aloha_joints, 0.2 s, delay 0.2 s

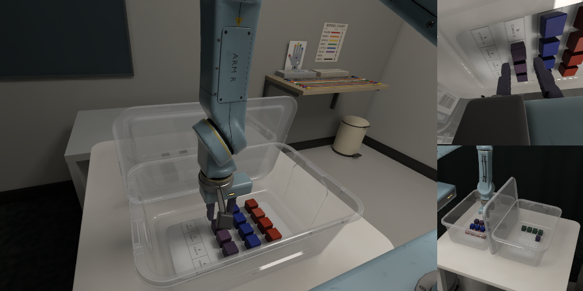R joints -23 53 -1 126 20 -1 4, 426 149 67, 4 0 -100, 0 -100 0, 36. Torso joints 595. Base. Camera 100 298 441, 79 -37 -49, -39 -92 6
[-0.400, 0.920, -0.009, 2.208, 0.344, -0.025, 0.064, 0.50, 0.595, 0.000, 0.000, 0.000]

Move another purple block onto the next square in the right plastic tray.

[-0.396, 0.937, -0.005, 2.199, 0.343, -0.026, 0.064, 0.50, 0.595, 0.000, 0.000, 0.000]
